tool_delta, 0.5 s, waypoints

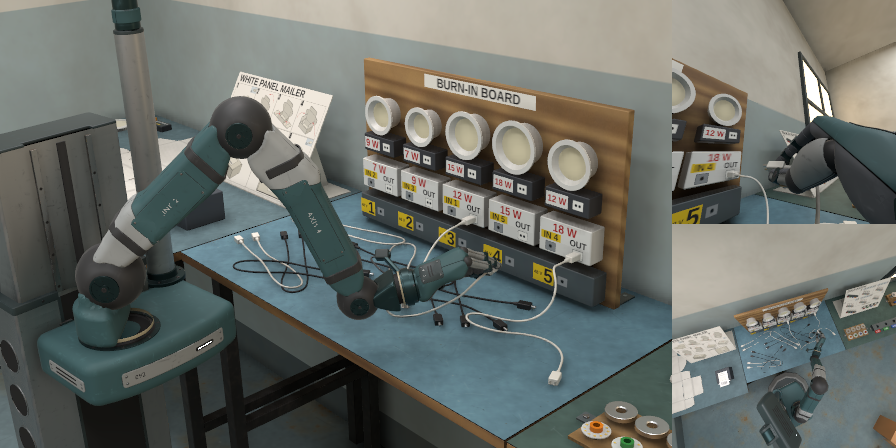R 235 671 1412, 85 31 42, 50 -70 -50, 0, tips 16 36 124, 16 58 126, 7 45 63. Base. Camera 802, -2 38 93, 100 5 0

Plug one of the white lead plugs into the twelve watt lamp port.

R567568577456484432499t502518493i503481493m500500500 B500500500
